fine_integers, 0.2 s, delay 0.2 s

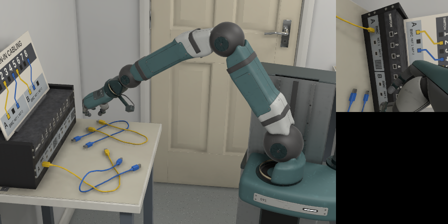R -29 -657 164, -50 -31 -81, 52 -85 0, 11, tips 15 28 124, 15 65 125, 6 44 74. Base. Camera 1381 100 949, -85 -29 -44, -33 94 1
-2909,-65662,16374,27278,7699,-8875,1136,1506,2826,12412,1537,6544,12530,578,4381,7414,0,0,0

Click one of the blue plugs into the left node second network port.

-2967,-65689,16351,27277,7708,-8862,1138,1525,2837,12412,1503,6508,12525,616,4362,7373,11110,-861,-1575
